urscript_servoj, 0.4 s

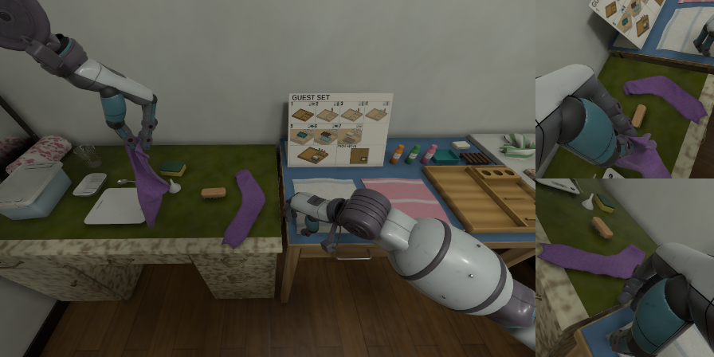R joints 48 49 -42 130 36 -61 22, 576 -94 823, 12 10 -99, 78 61 15, 40, tips 21 28 153, 30 88 154, 6 88 155. L joints 123 71 -82 120 93 -76 13, 605 286 1112, -16 13 -98, -78 59 21, 0, tips 19 -47 153, 30 -62 155, 5 -63 155. Torso joints 440. Base. Head 0 46. Camera 215 1 1396, 70 0 -72, 0 -100 0
servoj([0.8436, 0.8515, -0.7328, 2.2641, 0.6346, -1.0565, 0.3787]) # right
rq_move(170) # right
set_thumb([0.021, 0.028, 0.153]) # right
set_index([0.030, 0.088, 0.154]) # right
set_middle([0.006, 0.088, 0.155]) # right
servoj([2.1468, 1.2363, -1.4302, 2.0965, 1.6203, -1.3349, 0.2286]) # left
rq_move(255) # left
set_thumb([0.019, -0.047, 0.153]) # left
set_index([0.030, -0.062, 0.155]) # left
set_middle([0.005, -0.063, 0.155]) # left
set_torso([0.440])
set_base([0.000, 0.000, 0.0000])
set_head([-0.0015, 0.7997])

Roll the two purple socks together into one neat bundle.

servoj([0.8404, 0.8522, -0.7337, 2.2613, 0.6342, -1.0520, 0.3775]) # right
rq_move(169) # right
set_thumb([0.021, 0.028, 0.154]) # right
set_middle([0.006, 0.087, 0.154]) # right
servoj([2.1540, 1.1304, -1.4396, 2.1425, 1.5849, -1.3269, 0.3655]) # left
set_thumb([0.026, -0.080, 0.139]) # left
set_index([0.028, -0.039, 0.144]) # left
set_middle([0.006, -0.051, 0.148]) # left
set_torso([0.441])
set_base([0.000, 0.000, 0.0002])
